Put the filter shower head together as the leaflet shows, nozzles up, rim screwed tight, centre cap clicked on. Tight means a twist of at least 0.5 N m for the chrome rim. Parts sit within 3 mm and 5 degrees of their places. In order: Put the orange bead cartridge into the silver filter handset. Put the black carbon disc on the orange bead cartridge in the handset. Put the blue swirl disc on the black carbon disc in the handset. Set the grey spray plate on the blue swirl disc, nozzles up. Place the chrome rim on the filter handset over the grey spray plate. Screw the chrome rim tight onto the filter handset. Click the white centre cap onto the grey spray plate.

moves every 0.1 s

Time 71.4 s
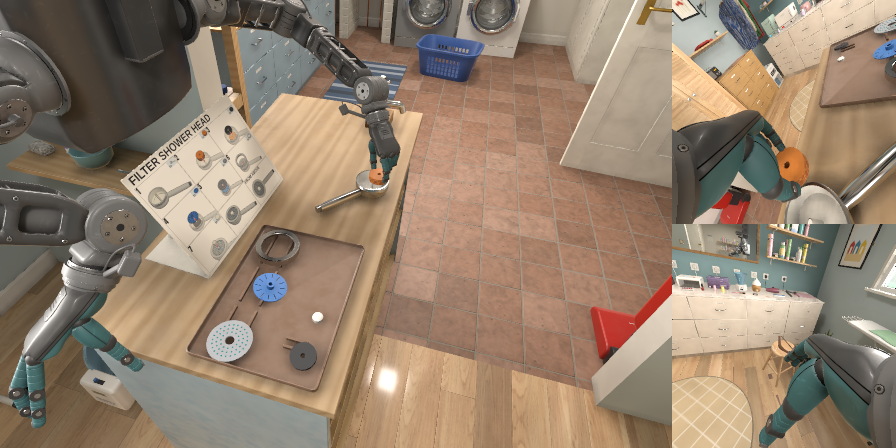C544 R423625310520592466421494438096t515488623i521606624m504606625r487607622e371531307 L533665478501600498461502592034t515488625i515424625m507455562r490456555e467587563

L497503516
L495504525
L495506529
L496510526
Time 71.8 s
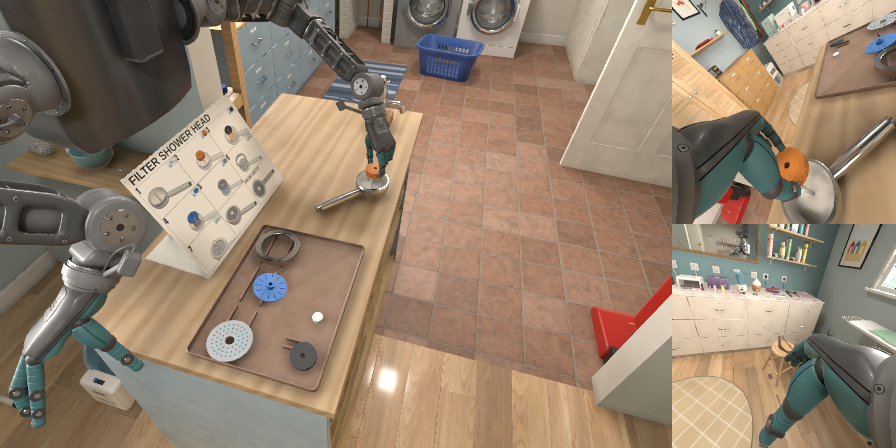C544 R423625310520592466422494438096t515488623i521606624m504606625r487607622e371531307 L531667488501600498461502592034t515488625i515424625m507455562r490456555e464581567

L497514519
L498513509
L499510503
L500505500
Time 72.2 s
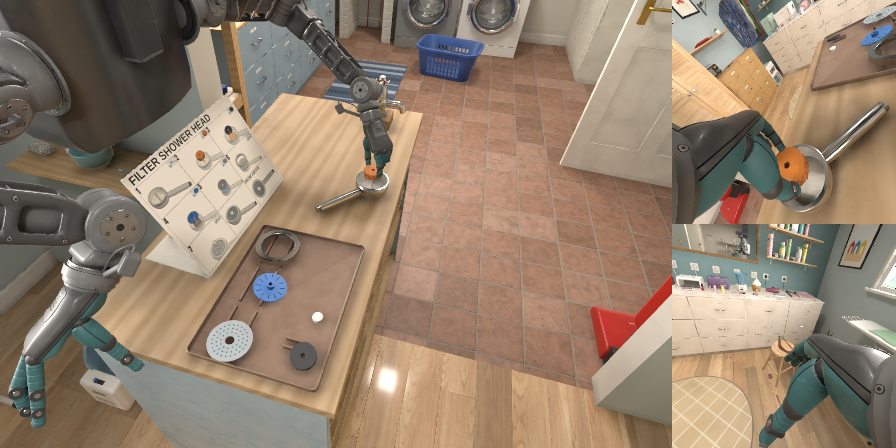C544 R423625310520592466422494438096t515488623i521606624m504606625r487607622e371531307 L531672493501600498461502592034t515488625i515424625m507455562r490456555e463580568

hold
L500500500
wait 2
L500502500
L500504500
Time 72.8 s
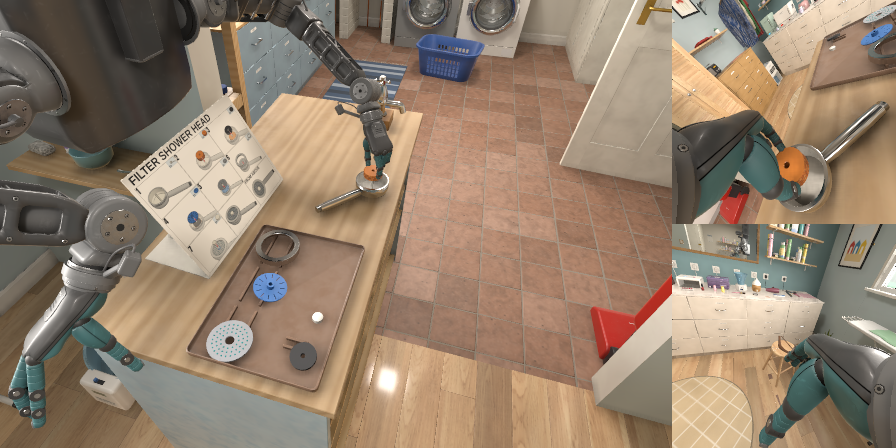C544 R423625310520592466422494438096t515488623i521606624m504606625r487607622e371531307 L531673493501600498461502592034t515488625i515424625m507455562r490456555e463581567

L500505500
L500505500
L500505500
L500505500
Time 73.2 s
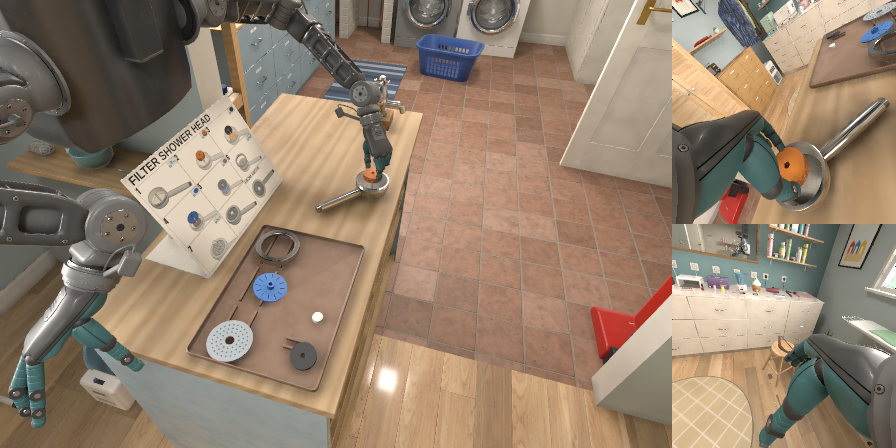C544 R423625310520592466422494438096t515488623i521606624m504606625r487607622e371531307 L531675493501600498461502592034t515488625i515424625m507455562r490456555e463583567

L500505500
L500506500
L500506500
L500505500
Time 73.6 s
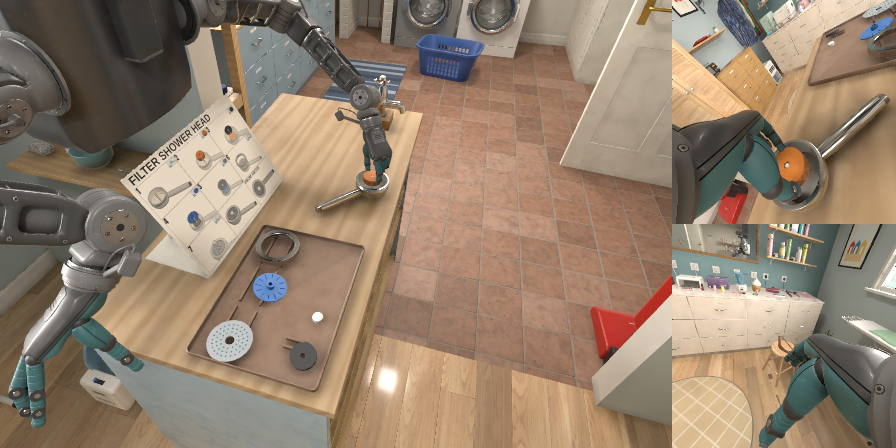C544 R423625310520592466422494438096t515488623i521606624m504606625r487607622e371531307 L531677493501600498461502592034t515488625i515424625m507455562r490456555e463585566

L500505500
L500505500
L500505499
L500505500
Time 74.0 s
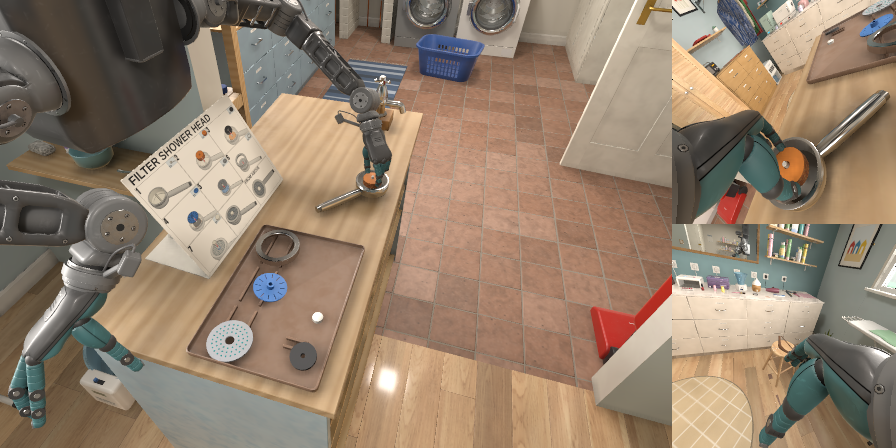C544 R423625310520592466422494438096t515488623i521606624m504606625r487607622e371531307 L530680493501600498461502592034t515488625i515424625m507455562r490456555e463587566

hold
hold
hold
L500499500t501493500i500506500
L500498500t501500500i500501500
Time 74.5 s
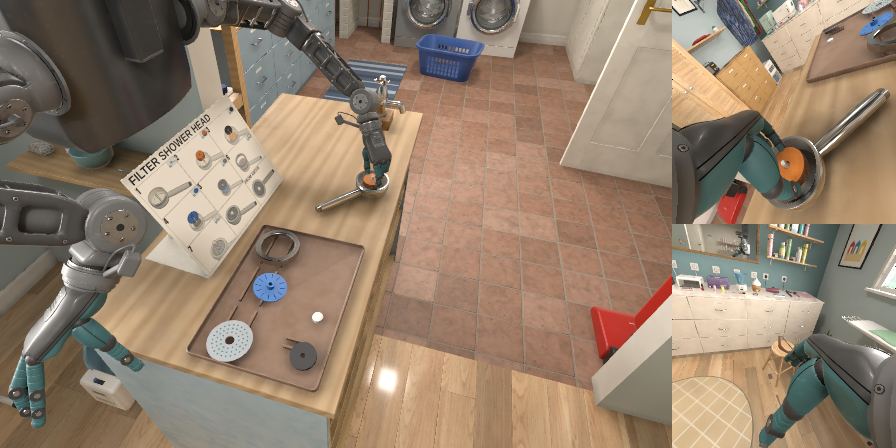C544 R423625310520592466422494438096t515488623i521606624m504606625r487607622e371531307 L530680493501600498461502592034t515488625i515423625m507455562r490456555e463587566

L500495500t500502500i500498500
L500493500t499504500i500496500
L500487500
L500482498t500501500i500496500m500501502r500501502
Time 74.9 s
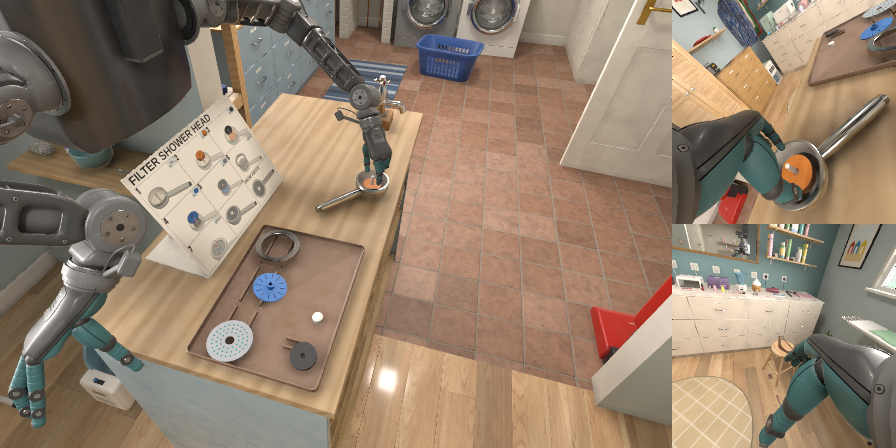C544 R423625310520592466422494438096t515488623i521606624m504606625r487607622e371531307 L530676493501600498461502592040t515492625i515420625m507455562r490456555e463585566

L497478488500499500500t500498500i500497500m500502507r500501505
L493479476501499500500m500502507r500501505
L489487463502499499500m500501507r500501505
L486496453502498499500m500499505r500501505
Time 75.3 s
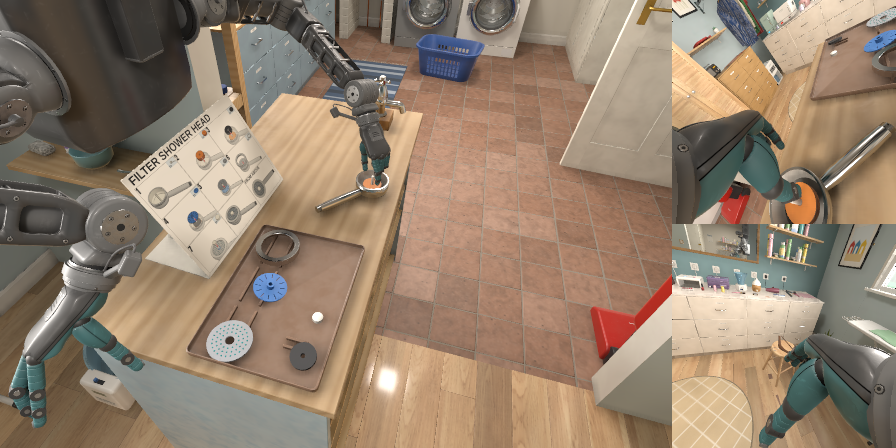C544 R423625310520592466421494438096t515488623i521606624m504606625r487607622e371531307 L527669481502600500459500591038t515490625i515417625m507457571r490458562e464583566

L484500449502497500500m500499504r500501504e508528485
L485501449502497499500r500501503
L486501449502498499500r500501502
L484502449502498499500
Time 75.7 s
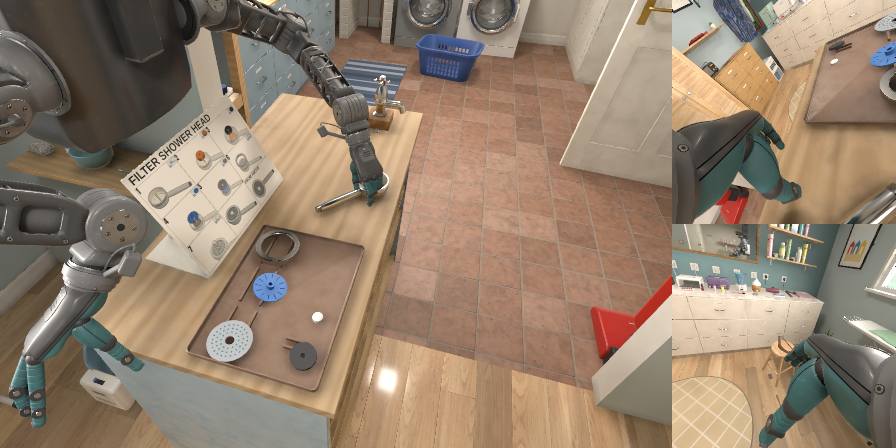C544 R423625310520592466421494438096t515488623i521606624m504606625r487607622e371531307 L521669461502600503456498590038t515490625i515417625m507456574r490459566e468597558

L485501449502498499500
L485502450502498499500
L485502449502498499500
L485502449502497499500
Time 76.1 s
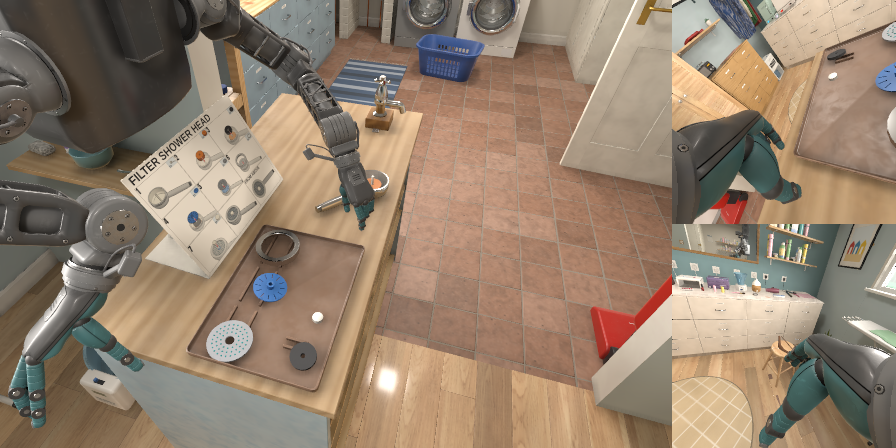C544 R423625310520592466421494438096t515488623i521606624m504606625r487607622e371531307 L514670437504600507453496588038t515490625i515417625m507456574r490460566e470613543

L485501449502497499500
L484501450502498499500
L485501450502498499500
L485502449502498499500
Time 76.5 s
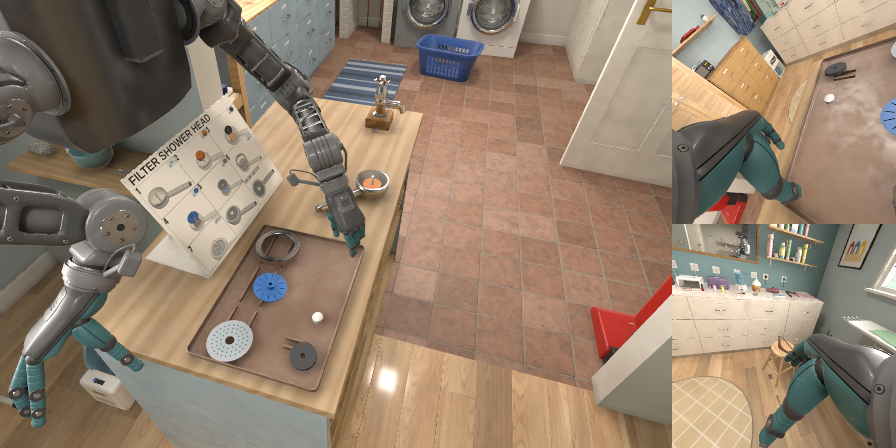C544 R423625310520592466421494438096t515488623i521606624m504606625r487607622e371531307 L507670415504599510449494586038t515490625i515417625m507456574r490460566e472624522

L484502449502498499500
L484501450502498499500
L485501450502498499500
L485501449502498499500
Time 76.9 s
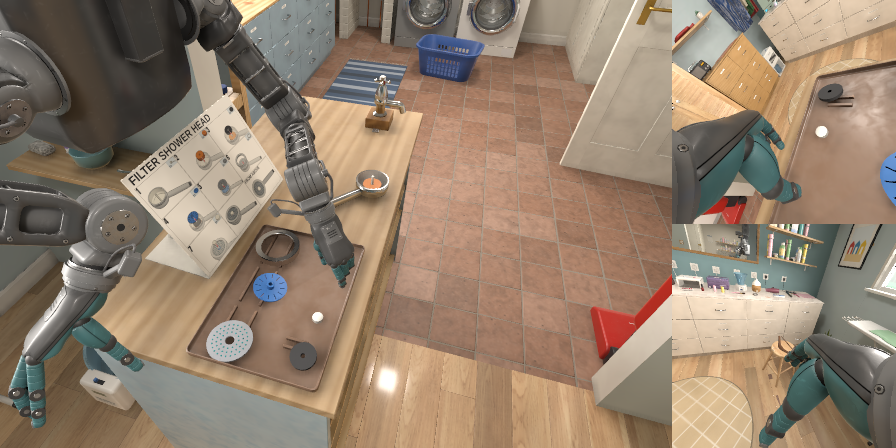C544 R423625310520592466421494438096t515488623i521606624m504606625r487607622e371531307 L501671393505599514446491584038t515490625i515417625m507456574r490460566e471629500

L484501449502498499500e498498449
L485501450502498499500
L486502450502498499500
L484503450501498499500e495487450
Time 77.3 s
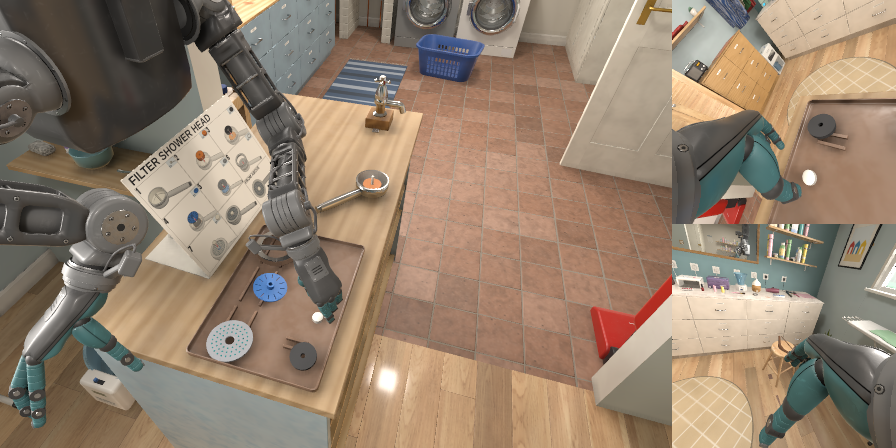C544 R423625310520592466421494438096t515488623i521606624m504606625r487607622e371531307 L495672374506598517444489582038t515490625i515417625m507456574r490460566e469627476

L485507455501498499500e502480456
L490512464501498499500e504478462
L494516478e504483475
L497517490500499500500e503490487
